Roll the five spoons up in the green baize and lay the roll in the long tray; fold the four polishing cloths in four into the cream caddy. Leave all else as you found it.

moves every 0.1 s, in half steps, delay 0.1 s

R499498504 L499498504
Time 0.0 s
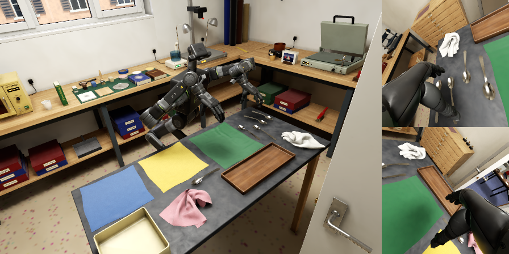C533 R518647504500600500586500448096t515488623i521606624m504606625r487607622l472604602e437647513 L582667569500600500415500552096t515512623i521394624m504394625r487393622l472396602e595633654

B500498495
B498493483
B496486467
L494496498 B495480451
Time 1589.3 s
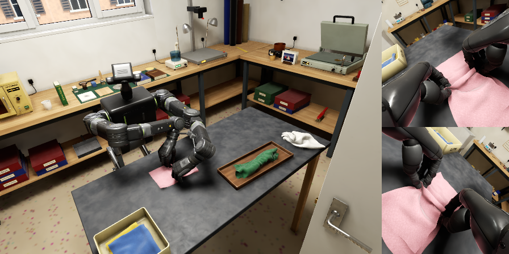C533 R460700477504600493440496420000t514540623i517556625m504555624r488551622l473552610e407639465 L472698455484595525594507534000t515461624i521447626m504446626r488453622l472451609e489658522

hold
Ri502480492
Rr500499500
hold
Rt504530485m501490496r500499500l500499500
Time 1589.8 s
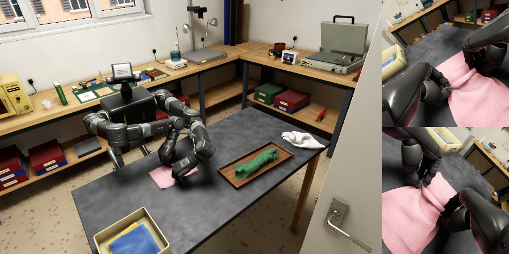C533 R459700477504600493440496420000t516540623i520555626m504554624r487550622l473552610e407639465 L472698455484595525594507534000t515461624i521447626m504446626r488453622l472451609e489658522

Ri499480491
R499504502
R499502502t503531484r500499500
R500500500t503531484 L497496501
R500496500l500499500 L497492501
R499492502498502499500 L499488502
R497486501 L499486504
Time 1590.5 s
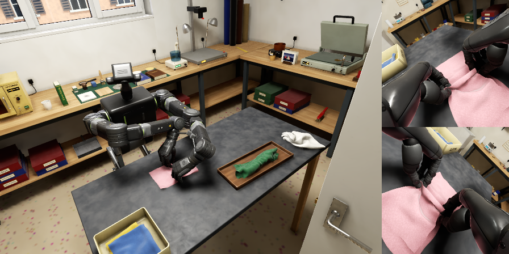C533 R460700477503600493440496420000t517539623i522555626m505554625r487549622l473550610e407639465 L472697454484595525594507534000t515461624i521447626m504446626r488453622l472451609e489658522

R497480503497502497500 L497484503498502499500
R497476501498504495500r500499500e497480503 L497482503497504497500
R497474501496504494500e496474505 L497480503497504497500
R497474501495506496500e499474508 L499476504495506496500
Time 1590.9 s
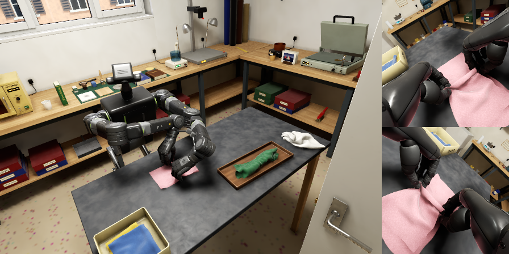C533 R460697477505599491438496421000t517539623i522555626m505554625r487549622l473550610e406637465 L472695454485596524594507533000t515461624i521447626m504446626r488453622l472451609e489657522

R497472503495506496500e501478509 L499474504494508498500
R497470503493506495500e497476507 L496472505494510498500
R497470501494506493500e497476507 L496472505494508498500
R497472501494506493500e498476510 L497472503495508496500
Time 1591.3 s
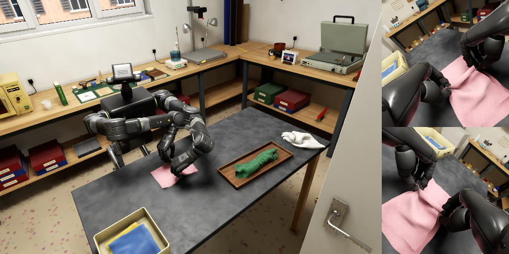C533 R460692477508599487435495424000t517539623i522555626m505554625r487548622l473550610e406632466 L472691455487597522596506528000t515461624i521447626m504446626r488453622l472451609e489654522

R497476501495506496500e498480506 L499478504495508496500
R497482501497504497500e498486506 L497484503496506499500
R497488501 L499490504
L499492502498502499500
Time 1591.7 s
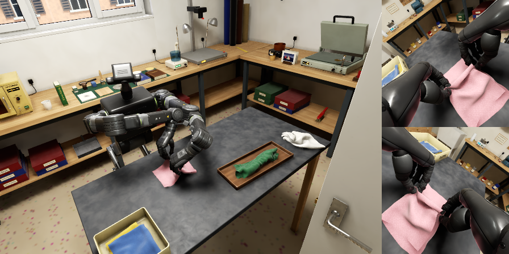C533 R459687477510598483432495427000t517539623i522555626m505554625r487548622l473550610e405627468 L472686455490598519597505523000t515461624i521447626m504446626r488453622l472451609e489651522

hold
R497498501498500499500
hold
hold
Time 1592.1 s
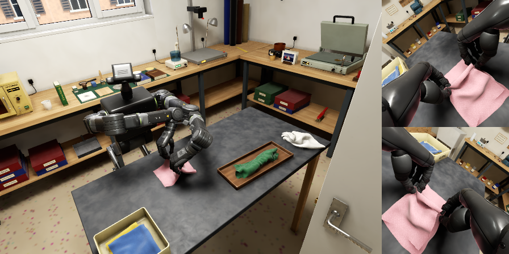C533 R459687477511598483432495427000t517539623i522555626m505554625r487548622l473550610e405627468 L472686455491598519597505522000t515461624i521447626m504446626r488453622l472451609e489651522

R497492501 L497494503
R497486501 L497488503500498500500
R497476501e496484505 L499476504
R497466501500498500500e495476509 L499466504500498500500
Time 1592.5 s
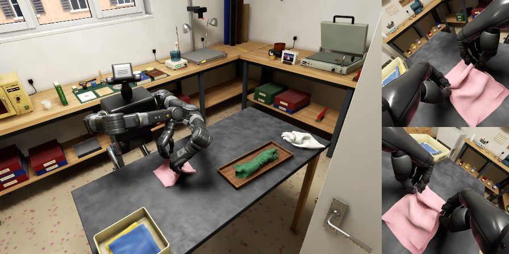C533 R459685477511598483432495427000t517539623i522555626m505554625r487548622l473550610e405626468 L472685455491598519597505522000t515461624i521447626m504446626r488453622l472451609e489651522

R497456501e489466511 L499456504500498500500
R497452501500496500500e489464513 L499452504500496500500
R498448499e487464512 L499446502
R496448499500496500500e483464511 L499448502500496500500
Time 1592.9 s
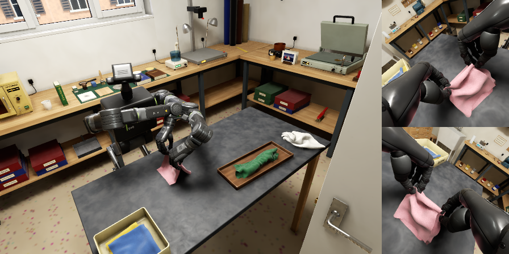C533 R459677477511598483433495426000t517539623i522555626m505554625r487548622l473550610e403618471 L472676455490598518597505525000t515461624i521447626m504446626r488453622l472451609e487645522

R495448496500494500500e481464510 L499448502500494500500
R493448495500488500500e476458512 L501448503500488500500
R493450495500484500500e471454515 L502450505500484500500
R492450493500480500500e467452515 L507452505500482500500
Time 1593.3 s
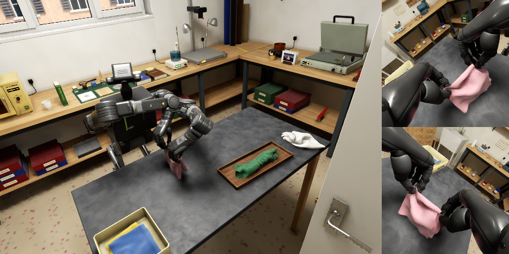C533 R459667476512598484438495422000t517539623i522555626m505554625r487548622l473550610e398610473 L473666455489598518595505530000t515461624i521447626m504446626r488453622l472451609e486640522

R493454491500478500500e462452516 L511454506500478500500
R492458486499476502500e462456516 L509458504497476501500
R493466485497474501500e463462512 L511466504497472501500
R496472483497472501500e465474502 L514472503497472503500
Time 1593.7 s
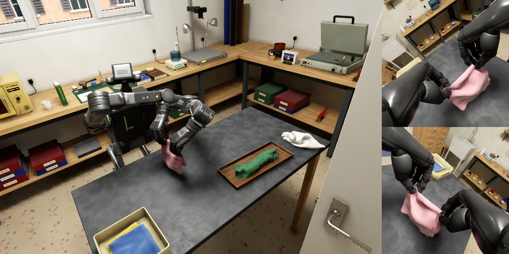C533 R458660474513598485449494414000t517539623i522555626m505554625r487548622l473550610e392603476 L475659455487598516591506542000t515461624i521447626m504446626r488453622l472451609e490637525

R496478483497470503500 L513478505497470503500
R496482482497470503500 L511484504497470503500
R496484482497470501500 L511486506497470503500
R496486482497470501500 L511486506497470503500
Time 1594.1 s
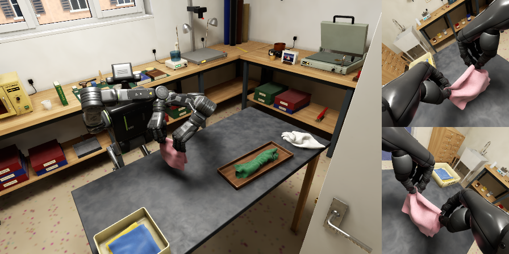C533 R457655470514598486467492406000t517539623i522555626m505554625r487548622l473550610e385599475 L477654455482598511580508559000t515461624i521447626m504446626r488453622l472451609e498637533

R494486483496470500500 L510486508496470500500e537496544
R494488483496470500500 L508488507496470500500
R496488482497470501500 L507488509497470501500
R496488482497470501500 L507488509497470501500
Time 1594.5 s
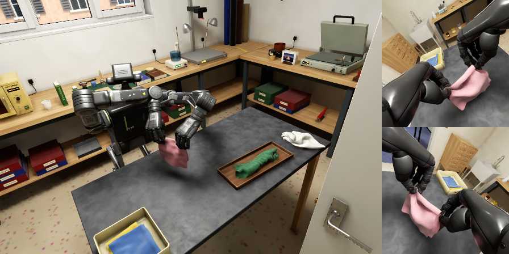C533 R457653467516598487487489401000t517539623i522555626m505554625r487548622l473550610e378599471 L480652456480598505567510574000t514461624i521447626m504446626r488453622l472451609e506637541

R499488480498470499500 L507488509497470501500
R499488480496470499500 L507488509496470500500
R499488480496470499500 L505488508496470500500
R499488480496470500500 L505488508496470500500
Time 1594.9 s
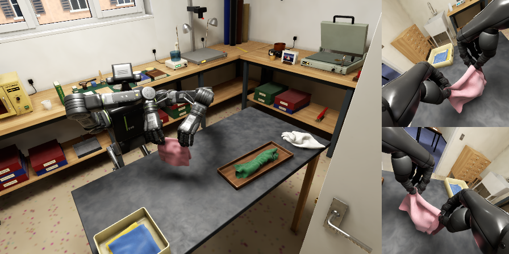C533 R457651463518598489507488401000t518539623i522555626m505554625r487548622l473550610e372601466 L481650457479598499550512586000t514461624i521447626m504446626r488453622l472451609e511636548

R501488481497470501500 L503486510496470500500
R501490481496470499500 L503488510496470500500e511480532
R501490481496470499500 L501490509496470499500
R501490479496470499500 L501490509498470499500
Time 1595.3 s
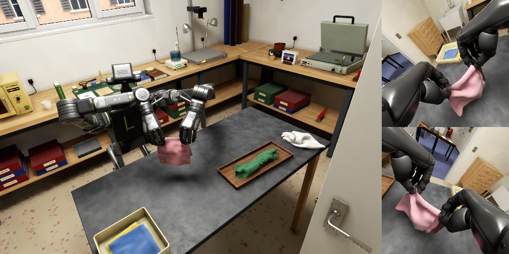C533 R457649459520598491527485405000t518540623i522555626m505553625r487548622l473550610e365604462 L482648458479597491531515594000t514461624i521447626m504446626r488453622l472451609e514634556

R503492480498470499500 L499492508498470499500
R505496481496470499500 L501494509496470500500
R505498481496470499500 L499496508496470499500
R505498481496470499500 L498496510496470499500
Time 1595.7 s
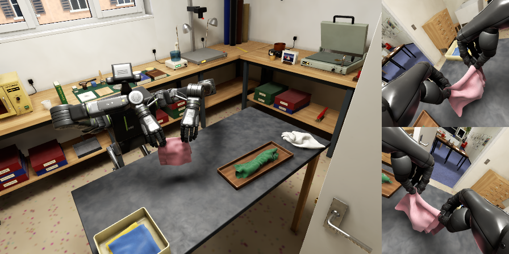C533 R458648455522597493546483413000t518540623i522555626m505553625r487548622l473550610e359609458 L483647460482597485511517598000t514461624i521447626m504446627r488453622l472451609e515630561

R505496481497472497500 L497498507496470499500
R507498481497472497500 L497498507496470499500
R507498481496470499500 L497498507496470499500
R509498482498470499500 L495496507497472497500e492474510
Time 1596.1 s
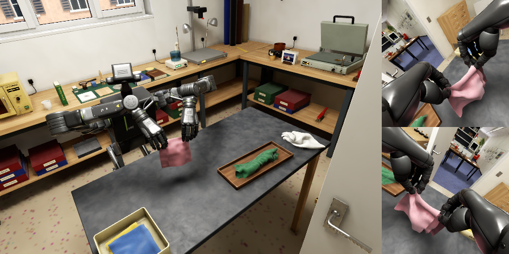C533 R460648451524597495562481424000t519540623i522555626m505553625r487548622l473550610e355614454 L483647461486597480491519598000t514461624i521447626m504446627r488453622l472451609e515627565

R508498484499472497500 L495498507499474497500e488470504
R505498487499476497500 L495498507499476497500e489474502
R504498491499484497500 L496498505498482499500e496490500
R502496494498490499500 L497496503498488499500
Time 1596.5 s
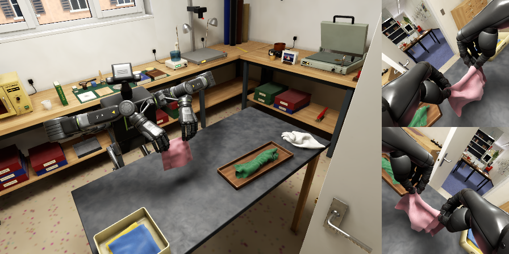C533 R462648447525597499576479438000t519540623i522555626m505553625r487548622l473550610e353619451 L483647462492597476474521594000t514461624i520447626m504446627r488453622l472451609e513622567

L499498504
R499498502500498500500
hold
hold
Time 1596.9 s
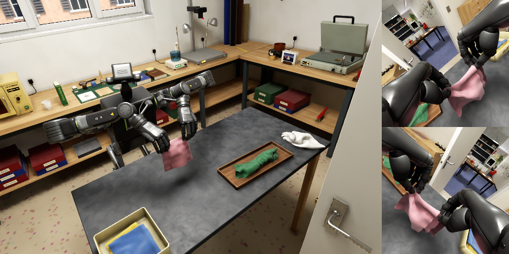C533 R462648446526597499578479442000t519540623i522555626m505553625r487548622l473550610e352620450 L483647462493597475469522592000t514461624i520447626m504446627r488453622l472451609e513621567

hold
hold
hold
hold
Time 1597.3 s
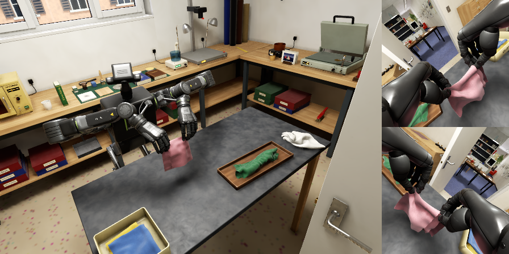C533 R462648446526597499578479442000t519540623i522555626m505553625r487548622l473550610e352620450 L483647462493597475469522593000t514461624i520447626m504446627r488453622l472451609e513621567

hold
hold
hold
hold
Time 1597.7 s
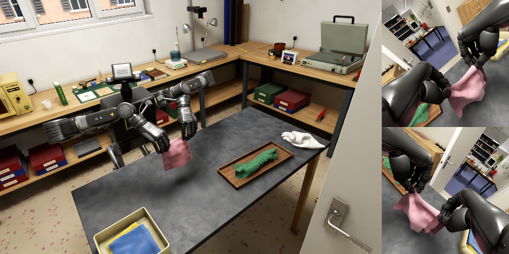C533 R462648446526597499578479442000t519540623i522555626m505553625r487548622l473550610e352620450 L483647462493597475469522593000t514461624i520447626m504446627r488453622l472451609e513621567

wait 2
R497498501
L500498504
R496498500 L502498505
R496498500
R496498499 L503498503
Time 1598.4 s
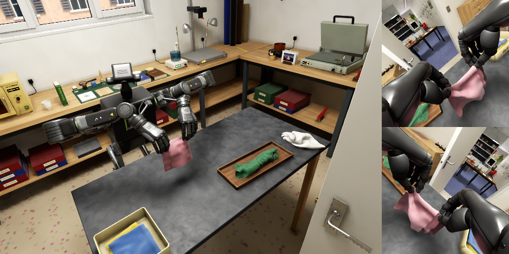C533 R462648446526597499578479442000t519540623i522555626m505553625r487548622l473550610e352620450 L483647462493597475469522593000t514461624i520447626m504446627r488453622l472451609e513621567

R496498499
hold
R496498500 L500496504
hold
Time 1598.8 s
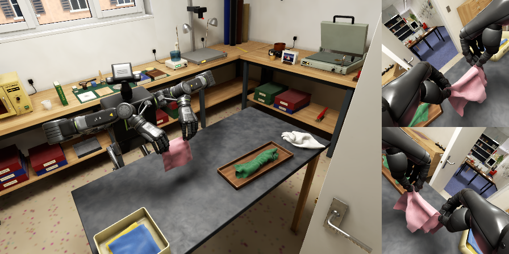C533 R461648446526597500578479442000t519540623i522555626m505553625r487548622l473550610e352620450 L483647462493597475469522593000t514461624i520447626m504446627r488453622l472451609e514622567

R499498502 L499498502
L497498501t503480492i499513495m501508496
R499498502
hold
